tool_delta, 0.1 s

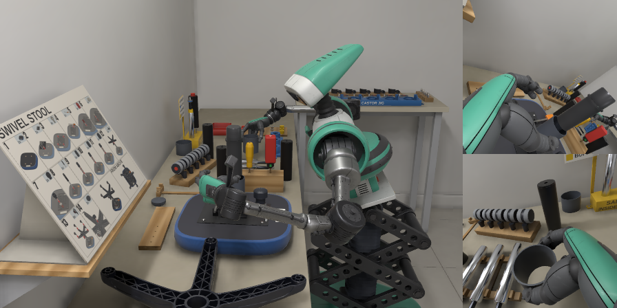R 79 671 2186, -24 64 -72, -95 0 32, 67, tips 15 5 125, 23 87 126, 6 87 125, -9 40 59, -21 39 53. L -37 514 1315, 33 14 93, 94 0 -34, 76, tips 15 -1 125, 23 -92 125, 7 -92 125, -10 -40 66, -21 -39 60. Base. Camera 777, -1 32 95, 100 2 0

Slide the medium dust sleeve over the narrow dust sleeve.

R550518497507504491485t500512500i499494500m500494500r500501498l500501499 L500500500500500500499t500500500m500500500r500501500l500500499 B500500500
